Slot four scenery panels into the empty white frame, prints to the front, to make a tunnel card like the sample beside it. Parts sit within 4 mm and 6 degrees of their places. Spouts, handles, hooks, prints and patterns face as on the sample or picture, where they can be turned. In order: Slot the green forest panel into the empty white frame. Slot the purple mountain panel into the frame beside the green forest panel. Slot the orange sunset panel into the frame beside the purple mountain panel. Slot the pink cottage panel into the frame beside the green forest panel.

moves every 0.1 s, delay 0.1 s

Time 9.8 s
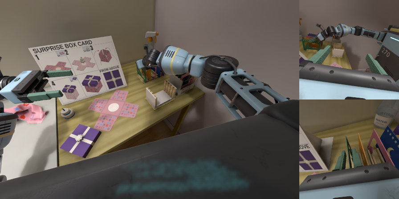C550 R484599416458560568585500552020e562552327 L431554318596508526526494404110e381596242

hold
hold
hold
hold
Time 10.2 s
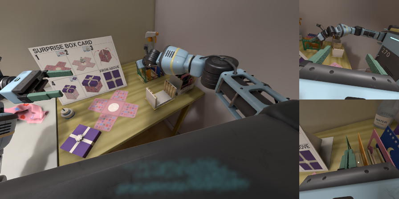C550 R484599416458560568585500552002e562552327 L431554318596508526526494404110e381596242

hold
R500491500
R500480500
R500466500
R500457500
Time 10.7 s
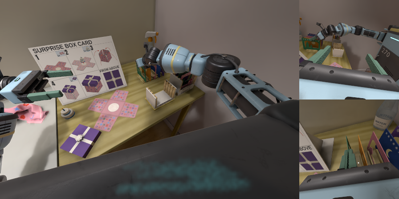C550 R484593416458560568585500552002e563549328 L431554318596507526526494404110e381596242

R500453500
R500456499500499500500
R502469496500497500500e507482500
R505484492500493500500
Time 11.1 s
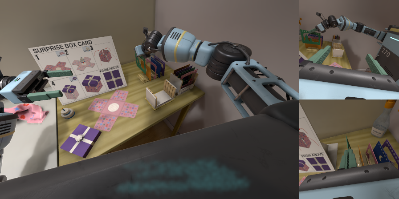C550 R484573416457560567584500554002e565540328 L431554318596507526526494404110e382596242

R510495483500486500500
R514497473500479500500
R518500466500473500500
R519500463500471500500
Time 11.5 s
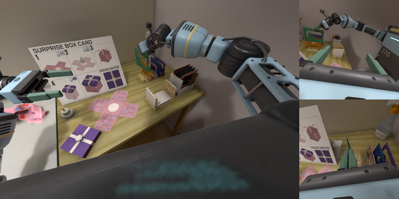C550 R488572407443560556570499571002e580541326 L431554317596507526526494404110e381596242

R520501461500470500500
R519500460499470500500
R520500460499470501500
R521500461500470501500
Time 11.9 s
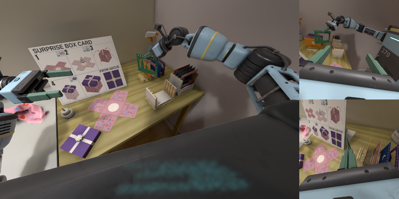C550 R497571391425561527534499594002e593547322 L431554317596507526526494404110e381596242

R523501460500470500500
R523501460499470500500
R523501460499470500500
R524501461500470500500
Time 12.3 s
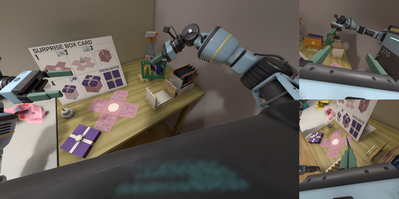C550 R506571374420560494492499600002e599552319 L431554317596507526526494404110e381596242

R524501462500471500500
R523502465499473500500
R517503475499480500500
R511503485500488499500
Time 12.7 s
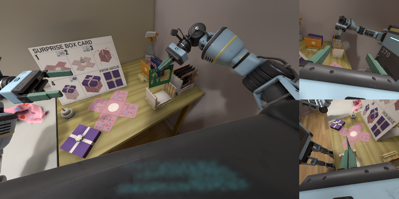C550 R516572359429560464454499589002e600553318 L431554317596508526526494404110e381596242

R505503493500494499500
hold
hold
hold
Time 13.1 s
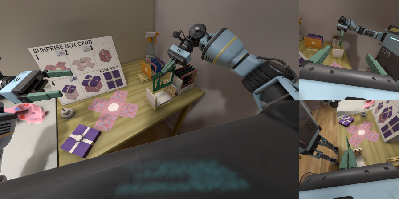C550 R518573356432560458447499585002e600553318 L431554317596508526526494404110e381596242

R499503500499501500500
R499506500
R499509500e501500500
R500511500
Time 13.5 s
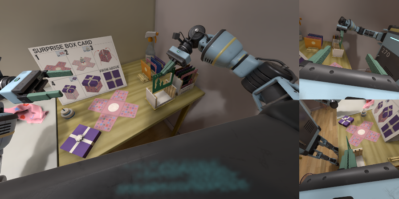C550 R517575356432560458448500585002e600554318 L431554317596508526526494404110e381596242

R500516500
R500522500
R500529500
R500534500
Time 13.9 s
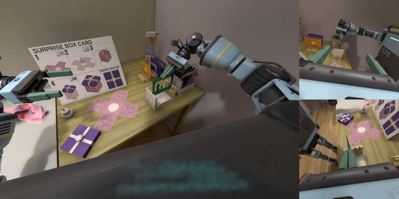C550 R517584356432560458448500585002e600557317 L431554317596508526526494404110e381596242

R500535500
R500531500
R500521500
R500512500
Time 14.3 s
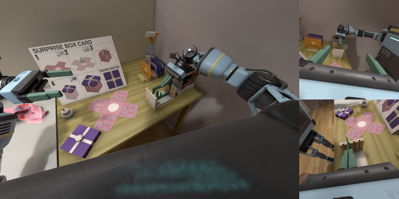C550 R517596356432560458448500585002e600563316 L431554317596508526526494404110e381596242

R500506500500500499500
R500503500500500499510
R500502500
hold
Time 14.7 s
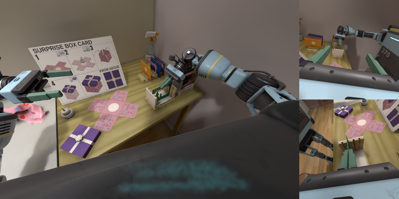C550 R518598356432560458448500585012e599563317 L431554317596508526526494404110e381596242

hold
hold
hold
hold
R500492500
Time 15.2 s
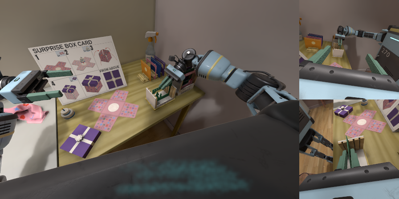C550 R517598356432561458448500585012e599563316 L431554317596508526526494404110e381596242

R500484501
R500477503500502500500
R500477508500505500508
R500484522500513500500
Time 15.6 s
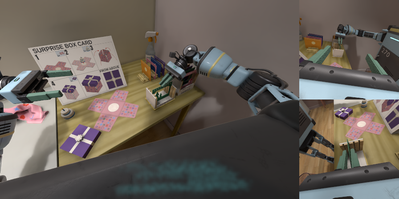C550 R517591357431561460450500586012e600560317 L431554317596507526526494404110e381596242

R500494535500520501500
R501499545500525501500e502495500
R501500549500528500500
R501500551500530500500
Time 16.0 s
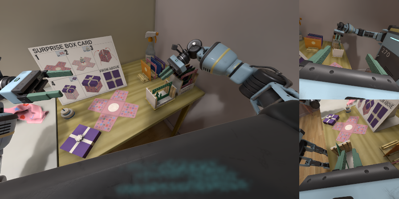C550 R518588373422560482478500597020e601558317 L431554317596508526526494404110e381596242

R502501551500530500500
R503500551500530500500
R503500552501530500500
R503500551501530500500
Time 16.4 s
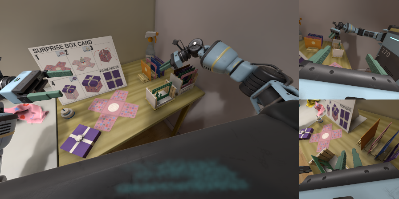C550 R519588395422560517522501598020e599557318 L431554317596508526526494404110e381596242

R504501551501530500500
R505500552501530500500
R506501550500530499500
R506502548500529499500
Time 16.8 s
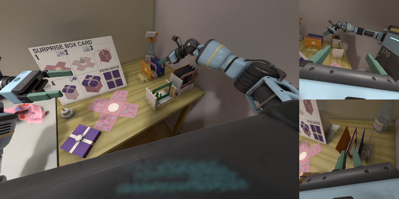C550 R522588419439560552565500576020e590553322 L431554317596508526526494404110e381596242

R505504544501527500500
R504505532501520500500
R503505519501512500500
R502504509500506499500
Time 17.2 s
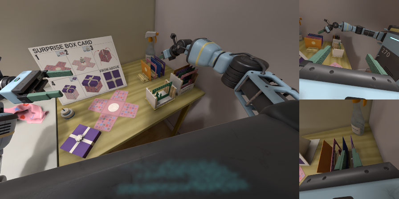C550 R524590432455560567583500555020e579551326 L431554317596508526526494404110e382596242

hold
hold
hold
R497505505
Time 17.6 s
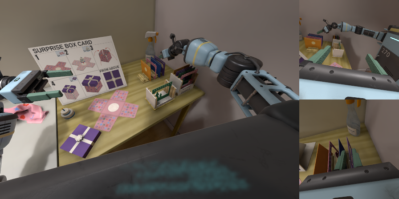C550 R524591434458560568585500552020e578551326 L431554317596508526526494404110e381596242

R494510510
R492515511
R493517511
R495514507
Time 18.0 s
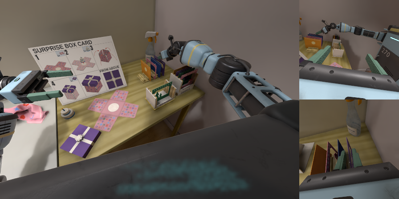C550 R522595437458560568585500553020e565555327 L431554317596508526526494404110e381596242

R497511503
hold
hold
hold
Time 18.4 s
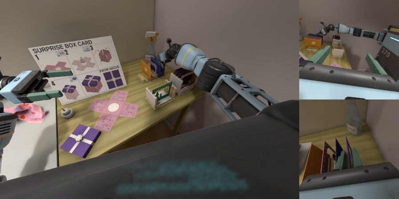C550 R520599439458560568585500552020e560556327 L431554317596508526526494404110e381596242

R500500500500500500480
hold
hold
hold
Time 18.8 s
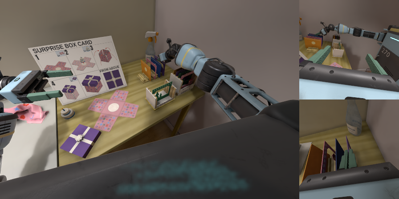C550 R520599439458560568585500552002e560556327 L431554317596508526526494404110e381596242

hold
hold
R500491500
R500479500
R501463500
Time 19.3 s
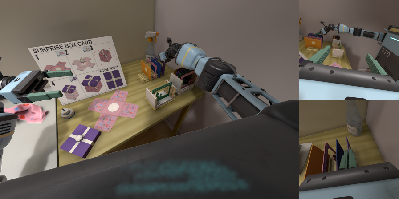C550 R520595439458560568585500552002e562554327 L431554317596507526526494404110e381596242

R501452500
R500447500
R499447498500499500500
R498449490500494500500
